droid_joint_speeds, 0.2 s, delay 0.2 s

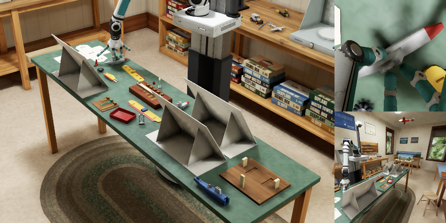R joints 57 61 96 -26 20 -100, 321 -477 53, -7 -16 -99, 38 91 -17, 27, tips 0 -22 147, 112 -36 131, 13 17 147, -13 18 147, -112 -36 131. Torso joints 868. Base. Camera 2154 1725 1395, -62 -58 -53, -69 73 0

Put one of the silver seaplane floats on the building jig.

[0.00, 0.00, 0.00, 0.00, 0.00, 0.00, 0.86, 0.000, 0.016, -0.001, 0.000, 0.000, 0.000, -0.016, -0.016, -0.001, 0.013, -0.014, -0.002, 0.000, 0.000, 0.000, 0.000, 0.000, 0.000, 0.00]
